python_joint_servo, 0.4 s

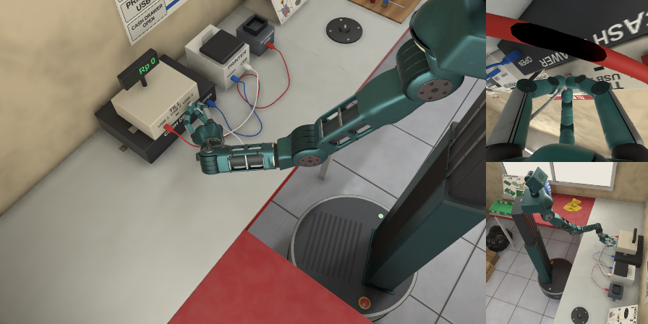R joints -18 29 53 -57 -82 56, 648 -45 910, 72 -70 -1, 36 36 86, 3, tips 0 -12 151, 5 3 151, -10 6 151. Torso joints 689. Base. Camera 221 625 1918, 19 -46 -87, -95 -32 -3
arm.servo_j([-0.316, 0.513, 0.917, -0.988, -1.430, 0.979])
arm.gripper.move(0.003)
arm.move_thumb(0.000, -0.012, 0.151)
arm.move_index(0.005, 0.003, 0.151)
arm.move_middle(-0.010, 0.006, 0.151)
torso.move(0.689)
base.move(0.000, 0.000, 0.000)

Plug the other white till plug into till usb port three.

arm.servo_j([-0.294, 0.552, 0.847, -0.992, -1.394, 0.991])
arm.gripper.move(0.000)
arm.move_thumb(-0.001, 0.006, 0.141)
arm.move_index(-0.003, -0.003, 0.146)
arm.move_middle(0.008, -0.011, 0.135)
